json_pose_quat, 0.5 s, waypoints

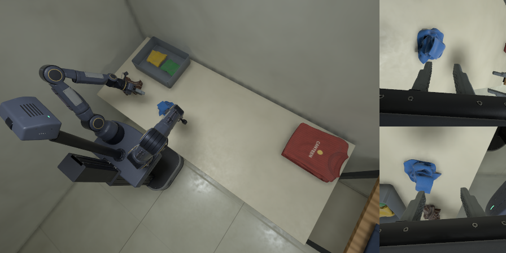R 380 -144 234, -3 47 -88, -99 -10 -3, 60. L 415 135 241, 32 -57 -76, 15 -76 64, 36. Base. Camera 180 -629 1341, 18 28 -94, 56 -82 -13
{"right": {"position": [0.380, -0.144, 0.234], "rotation": [0.173, -0.722, 0.647, 0.173], "gripper": 0.060}, "left": {"position": [0.415, 0.135, 0.241], "rotation": [0.325, 0.929, 0.126, 0.127], "gripper": 0.036}, "base": [0.000, 0.000, 0.000]}

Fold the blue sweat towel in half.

{"left": {"position": [0.401, 0.107, 0.110], "rotation": [0.507, 0.829, 0.135, 0.192]}}
